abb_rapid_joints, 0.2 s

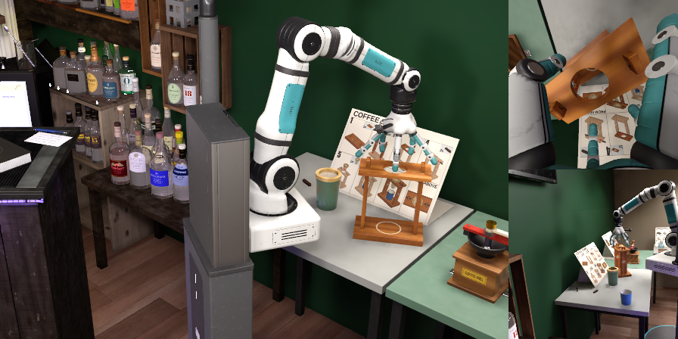R joints -12 6 113 0 61 -47, 500 94 265, 0 0 -100, 52 85 0, 131, tips 0 -74 146, 112 -37 130, 43 59 147, -43 59 147, -112 -36 130. Torso joints 644. Base. Camera -513 -1512 1110, 29 85 -43, 95 -32 1
MoveAbsJ [-11.9,6.0,112.7,0.0,61.4,-46.8], vmax, fine, tool0;
g_MoveTo 131.1;
Set_thumb [0.0,-74.0,146.4];
Set_index [112.1,-36.6,129.8];
Set_middle [42.9,59.4,146.8];
Set_ring [-43.3,59.2,146.8];
Set_little [-111.8,-36.3,130.1];
Set_torso [644.1];
Set_base [0.0,0.0,0.0];

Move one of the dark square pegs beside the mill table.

MoveAbsJ [-11.9,4.7,110.9,0.0,64.7,-46.8], vmax, fine, tool0;
g_MoveTo 134.3;
Set_thumb [0.0,-75.4,146.1];
Set_index [112.2,-36.7,129.6];
Set_middle [44.6,60.9,146.7];
Set_ring [-44.3,60.4,146.6];
Set_little [-112.9,-36.9,129.2];
Set_base [0.2,0.0,0.0];
